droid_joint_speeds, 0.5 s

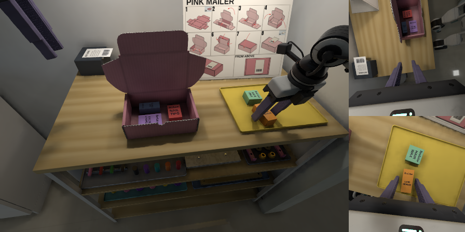R joints 87 72 -87 109 -97 80 -149, 468 -355 22, 20 3 -98, 13 -99 0, 56. L joints 126 25 -124 52 -45 94 -70, 573 228 234, -1 -18 -98, -100 2 0, 34. Torso joints 256. Head -8 48. Camera 148 -11 423, 66 -9 -74, -14 -99 0

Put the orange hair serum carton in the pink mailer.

[0.07, 0.00, 0.05, 0.00, 0.06, 0.10, -0.01, 1.00, 0.00, 0.00, 0.00, 0.01, 0.00, 0.00, 0.00, 0.73, 0.000, 0.00, 0.00]
